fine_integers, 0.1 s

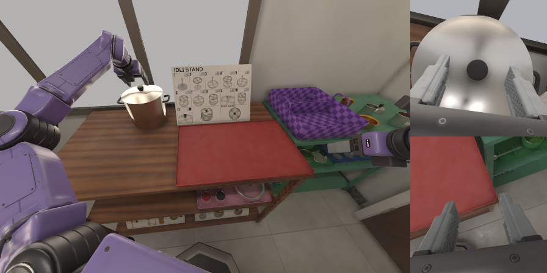R 490 -288 979, 56 12 -82, 20 -98 0, 54. L 649 516 1008, 53 26 -81, 43 -90 0, 71. Base. Head 17 45. Camera 129 24 1285, 68 21 -71, 29 -96 0
49031,-28791,97906,-29212,-3005,-9272,5353,64878,51627,100774,-27909,-6312,-9133,7090,0,0,0,2964,7852

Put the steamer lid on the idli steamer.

48962,-28804,97937,-29207,-3005,-9283,5353,59331,48989,103355,-27905,-6327,-9129,9351,1,-1,-3,2960,7850
